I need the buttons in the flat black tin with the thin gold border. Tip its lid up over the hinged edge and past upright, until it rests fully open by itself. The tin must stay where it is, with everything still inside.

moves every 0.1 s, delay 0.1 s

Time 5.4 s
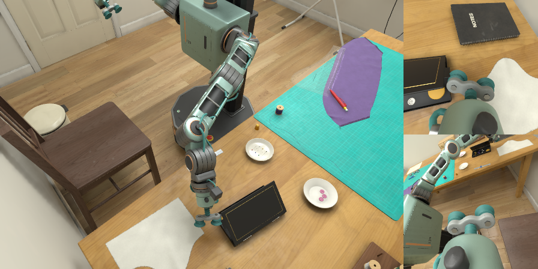C551 R416630509565551444429514431040e393620617 L507688323514573433401503483040e520650430

L516487486493505494500
L519490486493506495500
L519493486494506495500
L517496486494505495500
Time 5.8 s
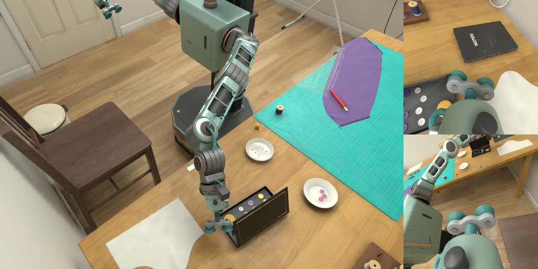C551 R416630509565551444429514431040e393620617 L515683316514565425401511491040e527647428

L515499487495504496500
L514500489496503498500
L512501491496502499500
L509501493498502499500
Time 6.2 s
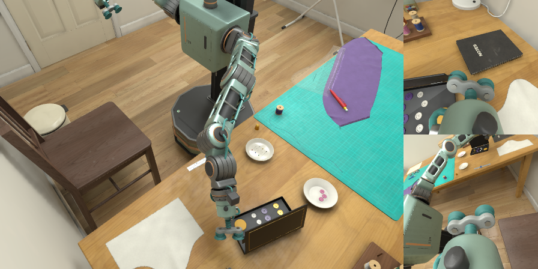C551 R416630509565551444429514431040e393620617 L520683312513560421401514495040e530648427

L507502494
L504502495
L503501497
hold
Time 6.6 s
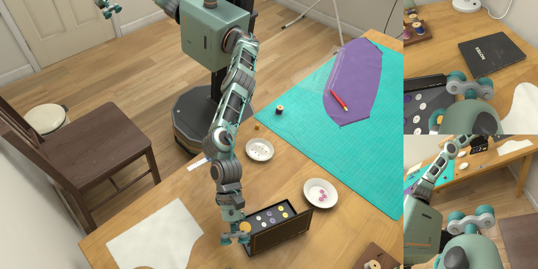C551 R416630509565551444429514431040e393620617 L523684309512559421401515496040e531652426

hold
hold
hold
L498499503
L495497508
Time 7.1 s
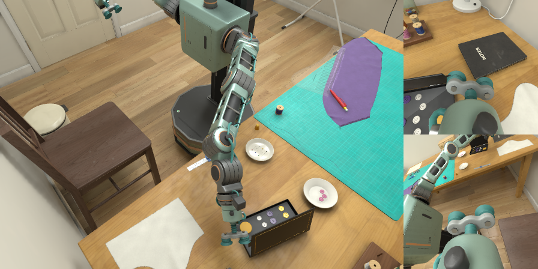C551 R416630509565551444429514431040e393620617 L523684309512559421401515496040e531652426

L490492515501500501500
L485486521504500502500
L480480527507500503500
L476476531509500503500
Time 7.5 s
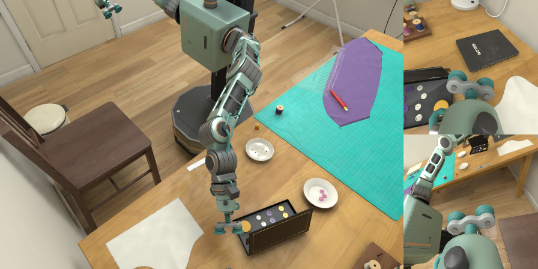C551 R416630509565551444429514431040e393620617 L518680317511563423401513496040e535643428

L474473533509500504500
L474473533509500504500
L478477528508500503500
L483484520506500502500
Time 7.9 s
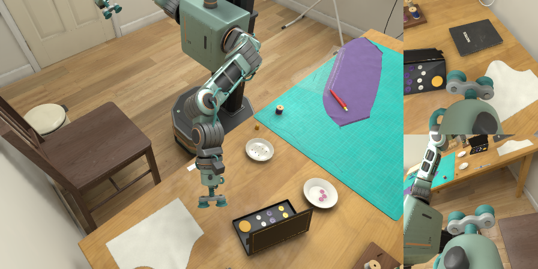C551 R416630509565551444429514431040e393620617 L506668332506573432400507498040e532629435

L491492511504499501500
hold
L500500500
hold
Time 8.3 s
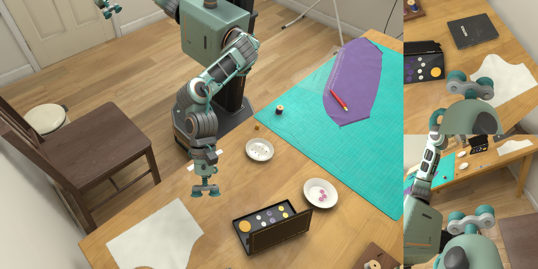C551 R416630509565551444429514431040e393620617 L503666335506575434400506497040e530628436

L501500501
L510504503501498501500
L522508505503496502500
L534515505505494503500
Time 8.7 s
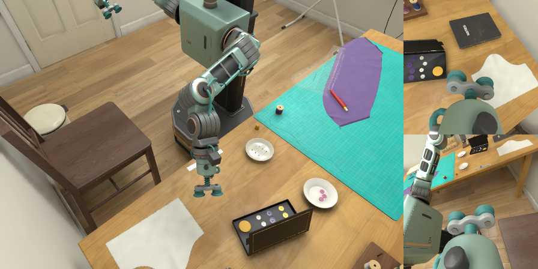C551 R416630509565551444429514431040e393620617 L506667335507576435400505495040e532628436

L541521504507492503500e526500496
L543525502508491502500
L542526500507491502500
L542528498507490503500
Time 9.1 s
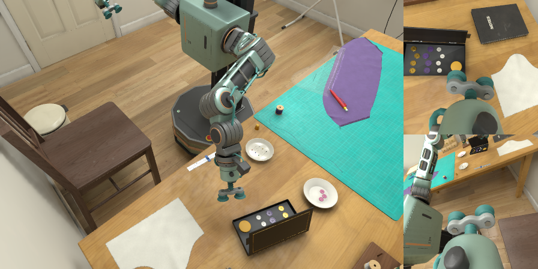C551 R416630509565551444429514431040e393620618 L526678337511583446402502482040e545629433

L541530497507490503500
L538532497507491502500
L535532497507492502500
L526526497505493502500
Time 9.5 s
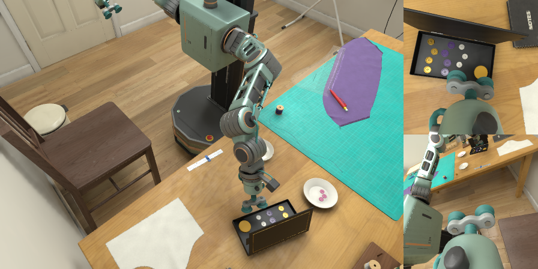C551 R416630509565551444429514431040e393620617 L543692335515589457405500469040e549638429

L518519498503495502500
L509509500502498501500
L503502500501499500500
hold
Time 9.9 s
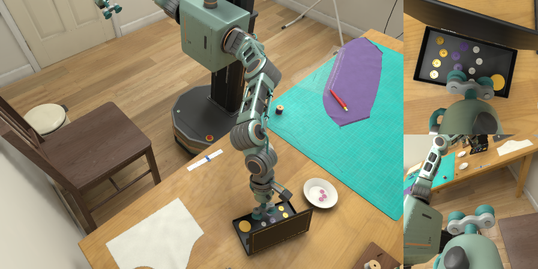C551 R416630509565551444429514431040e393620617 L548697335515591460407500464040e549642427

hold
L500508500
L501516500
L501517500
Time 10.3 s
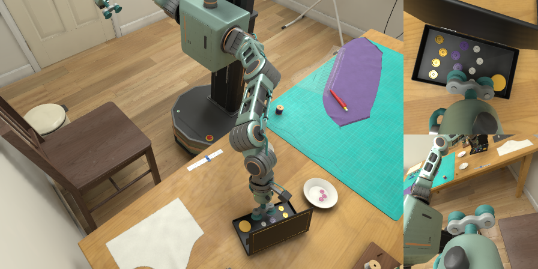C551 R416630509565551444429514431040e393620617 L548700335515591461407500464040e550643427

L500513500
L499507502
L499504503
L498502504
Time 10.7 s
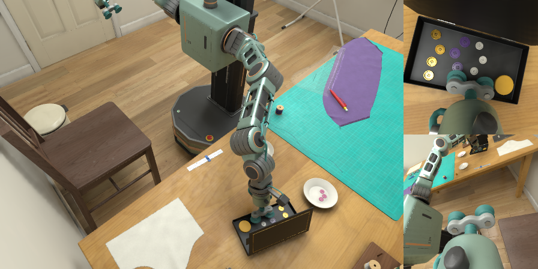C551 R416630509565551444429514431040e393620617 L548704335515591460407500464040e552644427

L497500505
L495499507500499500500
L493499508500498500500
L490500508500497500500
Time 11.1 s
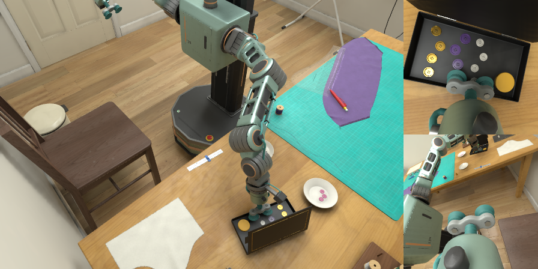C551 R416630509565551444429514431040e393620617 L546705338516591461407500463040e554643427

L488500507500496500500
L486500507500495500500
L485500509500495500500
L485500509500495500500
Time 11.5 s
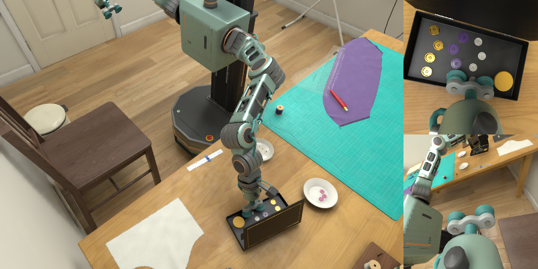C551 R416630509565551444429514431040e393620617 L540705341518590461410500457040e553641428

L485500509500495500500
L486500508501495500500
L488500507501496500500
L491500506500496500500
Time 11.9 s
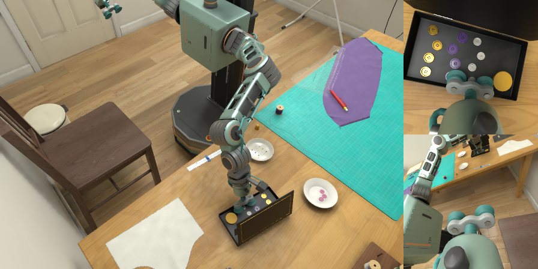C551 R416630509565551444429514431040e393620617 L534705345521591463413500450040e548640428

L492500505500497500500
L494500503
L497500501500499500500
hold
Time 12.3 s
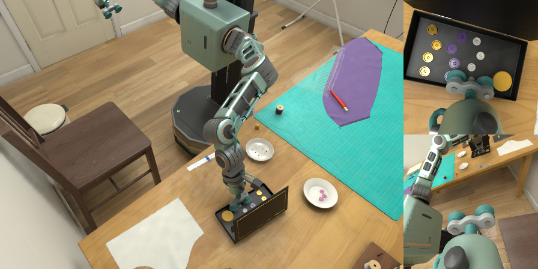C551 R416630509565551444429514431040e393620617 L531705346523590464415500447040e547640428

hold
L502498499
L503495498
L503489497497500498500
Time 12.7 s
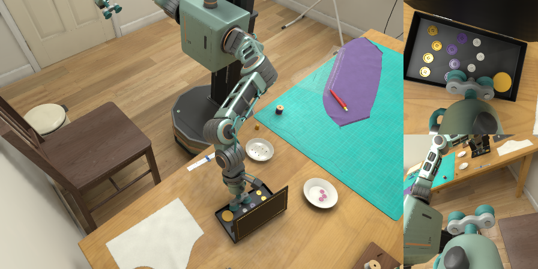C551 R416630509565551444429514431040e393620617 L532704346523591464415500447040e546640428

L504482497493500496500
L505474498489500494500
L507468497487500492500
L510468494488500492500
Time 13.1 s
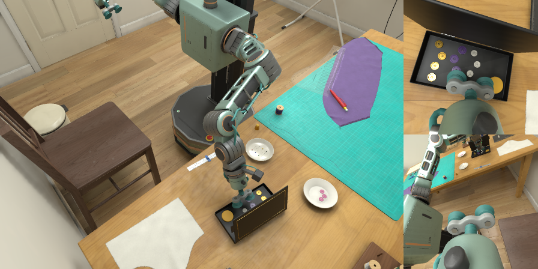C551 R416630509565551444429514431040e393620617 L534693344530582451415500447040e550634431

L513471490489500493500
L514478485490500494500
L512486483493500495500
L509492484496500497500
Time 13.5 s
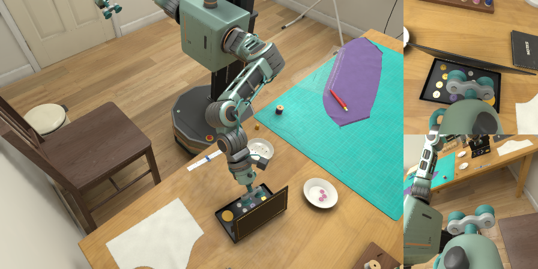C551 R416630509565551444429514431040e393620617 L539684340536572441415500447040e551631432

L508495486
L508497487498500499500
L508498487497500499500
L508500486497500498500e498511496
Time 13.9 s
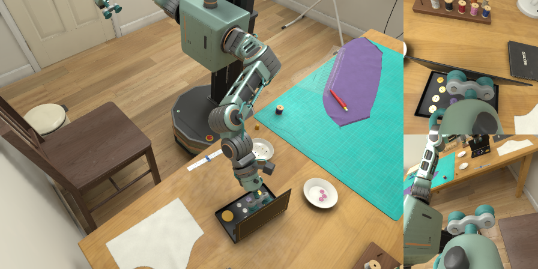C551 R416630509565551444429514431040e393620617 L543682333538569438415500447040e548634431

L508502487498500498500e498514494
L508503488498500499500e498512495
L508502488498500499500e498511497
L506502490498500499500e497510497
